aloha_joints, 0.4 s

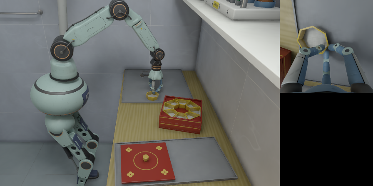R joints -10 46 94 -8 37 -53, 513 75 37, -3 -7 -100, 36 93 -8, 11, tips 0 -13 147, 12 7 147, -11 6 147. Torso joints 304. Base. Camera 392 -1236 773, 2 87 -50, 100 -1 1
[-0.170, 0.809, 1.639, -0.136, 0.643, -0.924, 0.08, 0.000, -0.013, 0.147, 0.012, 0.007, 0.147, -0.011, 0.006, 0.147, 0.304, 0.000, 0.000, 0.000]

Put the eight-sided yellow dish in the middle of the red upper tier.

[-0.170, 0.809, 1.639, -0.136, 0.643, -0.924, 0.03, 0.000, -0.012, 0.146, 0.006, 0.003, 0.147, -0.009, 0.006, 0.147, 0.304, 0.000, 0.000, 0.000]
